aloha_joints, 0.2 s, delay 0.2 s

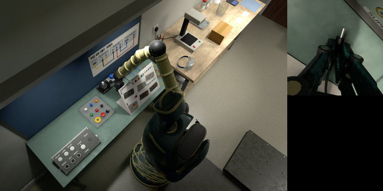R joints 144 8 15 118 -30 -32 13, 644 -143 30, 0 0 -100, 36 -93 0, 13. Torso joints 555. Base. Camera -24 521 1603, 25 -42 -87, -78 -62 8
[2.519, 0.140, 0.267, 2.058, -0.523, -0.560, 0.231, 0.11, 0.555, 0.000, 0.000, 0.000]

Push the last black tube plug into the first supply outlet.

[2.551, 0.095, 0.240, 2.012, -0.358, -0.625, 0.428, 0.00, 0.555, 0.000, 0.000, 0.000]
